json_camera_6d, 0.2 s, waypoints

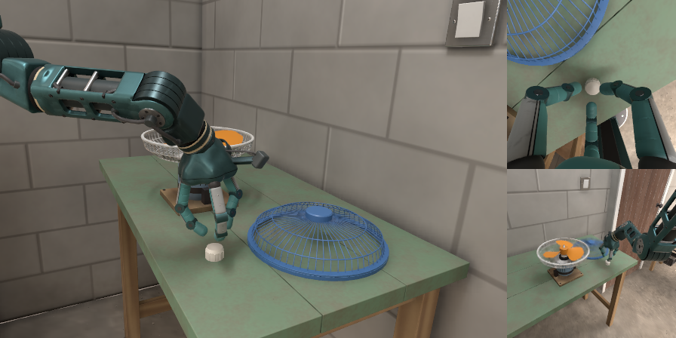R -66 104 645, 10 96 28, -64 28 -72, 32, tips 0 -27 150, 20 12 149, -20 12 149. Base. Camera 336, 5 -96 -28
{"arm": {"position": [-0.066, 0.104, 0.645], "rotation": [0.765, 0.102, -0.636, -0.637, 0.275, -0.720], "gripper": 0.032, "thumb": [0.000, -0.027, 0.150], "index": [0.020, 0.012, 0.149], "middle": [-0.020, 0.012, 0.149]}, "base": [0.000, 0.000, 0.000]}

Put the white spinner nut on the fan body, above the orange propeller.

{"arm": {"position": [-0.066, 0.118, 0.649], "rotation": [0.769, 0.186, -0.612, -0.639, 0.198, -0.743], "gripper": 0.049, "thumb": [0.000, -0.033, 0.153], "index": [0.028, 0.017, 0.153], "middle": [-0.029, 0.017, 0.153]}, "base": [0.000, 0.000, 0.000]}
